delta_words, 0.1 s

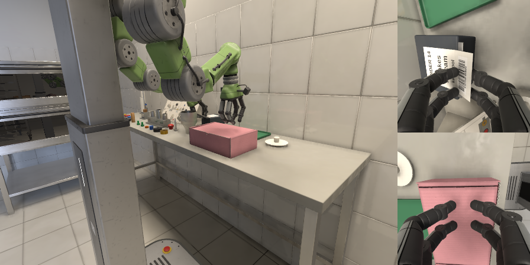R 137 172 833, 7 99 7, -77 10 -63, 21, tips 18 -19 146, 18 18 146, -18 19 146, -18 -19 146. L 13 230 1295, 43 87 22, -78 49 -39, 10, tips 18 11 147, 18 -15 147, -18 -15 147, -18 13 147. Base. Camera 315, -1 26 97, 100 4 0

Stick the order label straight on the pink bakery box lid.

R right 54 up 8 near 12 tipnear 3 tipleft 3 close 9t500505499i500493498m500493498r500507498 L right 1 up 2 close 10t500494500i500506500m500505500r500494500 B500500500
